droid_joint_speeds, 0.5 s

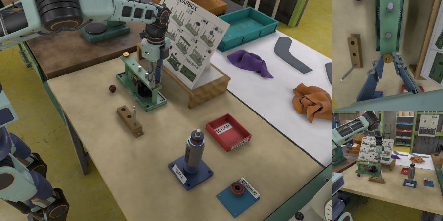R joints -133 -62 -126 76 -51 67 89, 603 -180 145, 0 0 -100, 98 22 0, 27. Torso joints 442. Base. Camera 65 -837 826, 48 52 -71, 76 -64 5

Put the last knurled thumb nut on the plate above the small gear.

[-0.04, 0.02, -0.07, -0.01, 0.07, -0.02, 1.92, 0.87, 0.002, 0.000, 0.000, 0.000]
